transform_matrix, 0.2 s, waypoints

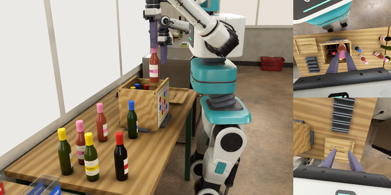R 267 -453 241, 0 0 -100, -26 -97 0, 50. L 318 2 420, 0 0 -100, 20 98 0, 26. Base. Camera 284 1287 614, 6 -94 -34, -100 -5 -3
right matrix: 0.966 -0.258 -0.001 0.267 -0.258 -0.966 0.001 -0.453 -0.001 -0.001 -1.000 0.241; gripper: 0.050
left matrix: -0.979 0.204 -0.001 0.318 0.204 0.979 0.004 0.002 0.002 0.004 -1.000 0.420; gripper: 0.026
base: 0.000 0.000 0.000

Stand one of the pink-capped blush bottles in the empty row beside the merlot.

right matrix: 0.966 -0.258 0.000 0.267 -0.258 -0.966 0.003 -0.452 -0.001 -0.003 -1.000 0.242
left matrix: -0.969 0.247 0.004 0.312 0.247 0.969 -0.003 -0.047 -0.004 -0.002 -1.000 0.421; gripper: 0.000
